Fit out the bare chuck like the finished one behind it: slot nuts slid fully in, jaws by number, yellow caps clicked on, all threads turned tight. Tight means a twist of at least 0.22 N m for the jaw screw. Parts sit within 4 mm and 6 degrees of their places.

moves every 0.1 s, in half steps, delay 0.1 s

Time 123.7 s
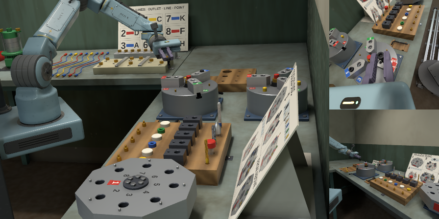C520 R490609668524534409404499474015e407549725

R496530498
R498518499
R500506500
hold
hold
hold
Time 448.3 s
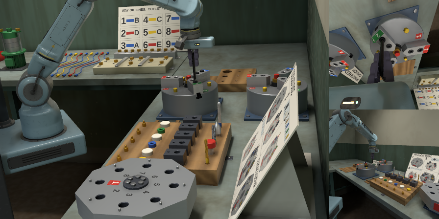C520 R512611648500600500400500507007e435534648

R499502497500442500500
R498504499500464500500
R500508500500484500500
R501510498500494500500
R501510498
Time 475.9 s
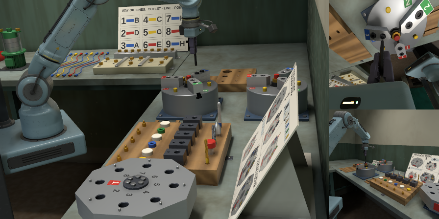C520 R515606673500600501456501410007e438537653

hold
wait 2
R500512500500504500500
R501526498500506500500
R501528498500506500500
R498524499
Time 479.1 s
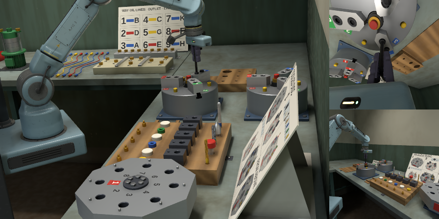C520 R517614674501600500454500589007e438541669

R503500495499612502500e501516538
R503500495499610502500
R500500496499610502500
R498500495499612502500
R498500495499612502500
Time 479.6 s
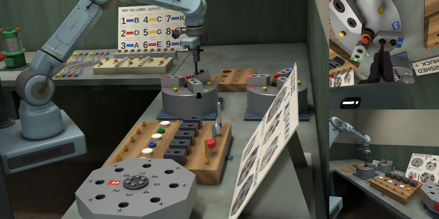C520 R518614673500600499556500583007e438545678

R496500494499610502500
R496500494502610501500e502522537
R496500496502612501500
R495500497499612502500
R495500497499612502500
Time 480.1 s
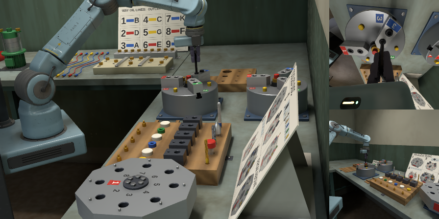C520 R517614672499600499598501482007e438552690

R494500499502614501500
R494500499502610501500e503538539
R493500501500608500500
R494500504499610502500
R496500503499612502500
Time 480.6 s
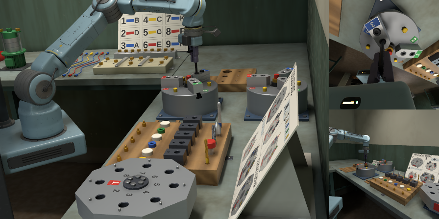C520 R516614672499600500532501405007e439562700

R498502504500612500500
R497502505500612500500
R497502505500608500500
R500500504500602500500
R500500504500584500500
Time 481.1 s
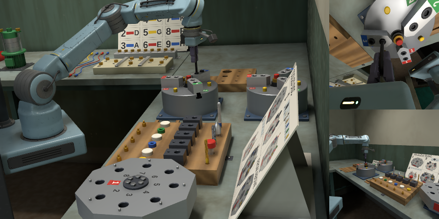C520 R515614673499600501442501418007e441572706

R501500503500562500500e512544513
R500494500500530500500
R500486500500502500500e505508498
R499482497500476500500
R499492497500454500500
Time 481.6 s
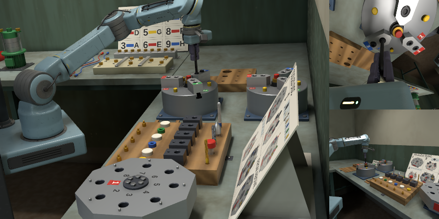C520 R515612673500600501421500439007e444579708

R500496496500428500500
R500498496500408500500
R502498496501396498500
R502498496501390498500
R503500495500388500500
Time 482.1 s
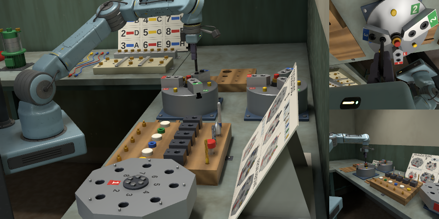C520 R516611672499600501485501401007e441569704

R504500496500388500500
R504498497500390500500
R504498500500392500500
R505498498500390500500
R504498500501390498500
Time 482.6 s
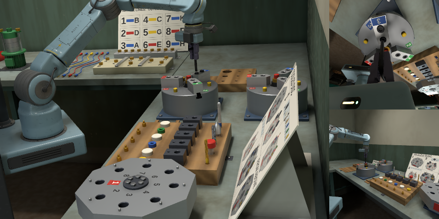C520 R517611672499600500579501438007e439556695

R504498502501388498500
R504500502498392499500
R504500504498388499500
R502498505500388500500e499482470
R503498504500390500500
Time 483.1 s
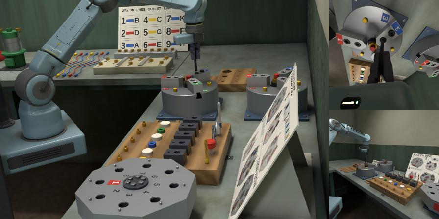C520 R518611672500600499592500539007e438548684

R502500505498390499500
R500500504498388499500
R497500505500390500500
R497500505500392500500
R496498503500392500500
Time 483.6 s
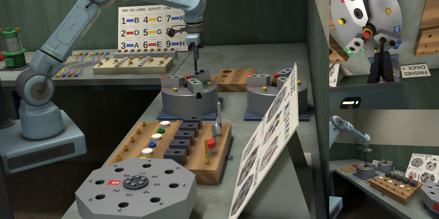C520 R518611674500600499501501600007e437542674

R495498502500388500500
R495500502501388498500
R495500502501390498500e498488477
R496500500498390499500
R496500500498390499500
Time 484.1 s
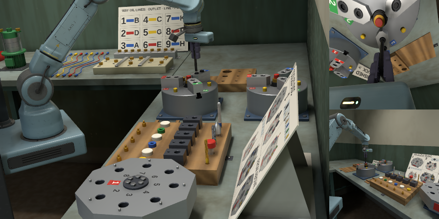C520 R517611674501600500419500558007e437540667

R495500497500388500500
R496498496500394500500
R497498496500398500500
R497500496500414500500
R499500497500438500500
